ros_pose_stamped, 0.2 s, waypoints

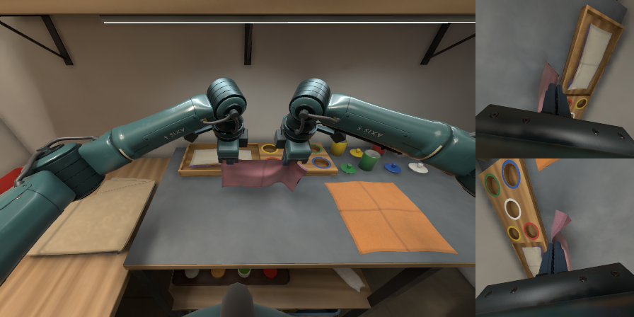R 520 -136 159, 34 -2 -94, -94 0 -34, 2. L 525 22 159, 35 0 -94, 94 0 35, 2. Base. Head 0 38. Camera 116 0 481, 79 0 -61, 0 -100 0
right_pose: {position: {x: 0.5204, y: -0.1358, z: 0.1590}, orientation: {x: -0.695, y: 0.697, z: -0.129, w: 0.117}}
right_gripper: {position: 0.0019}
left_pose: {position: {x: 0.5254, y: 0.0215, z: 0.1591}, orientation: {x: 0.695, y: 0.698, z: 0.126, w: 0.123}}
left_gripper: {position: 0.0020}
base: {forward: 0.0000, left: 0.0000, turn_left: 0.000}
head: {pan: -0.001, tilt: 0.662}

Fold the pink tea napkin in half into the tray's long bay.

right_pose: {position: {x: 0.5337, y: -0.1098, z: 0.1638}, orientation: {x: -0.691, y: 0.693, z: -0.150, w: 0.139}}
right_gripper: {position: 0.0018}
left_pose: {position: {x: 0.5389, y: 0.0475, z: 0.1639}, orientation: {x: 0.691, y: 0.694, z: 0.144, w: 0.141}}
left_gripper: {position: 0.0006}
base: {forward: 0.0000, left: -0.0002, turn_left: 0.000}
